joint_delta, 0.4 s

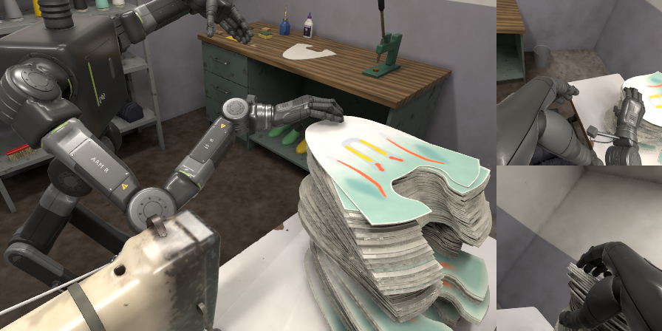R joints 48 20 -51 100 -28 -61 65, 637 -73 321, 82 -1 -58, 58 -1 82, 71, tips 15 4 125, 21 89 125, 4 90 125, -12 90 122, -28 92 108. L joints 109 46 -65 134 74 -92 143, 392 80 500, 36 -69 -62, -80 -57 17, 96, tips 15 12 123, 21 -106 124, 4 -106 125, -13 -107 122, -28 -104 102. Torso joints 329. Camera 470 -834 735, -3 82 -58, 100 4 1

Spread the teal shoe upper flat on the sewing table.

R501515514569530453463476t500512500i500485500m500485500r500485500l500483501 L501500500501500499501500
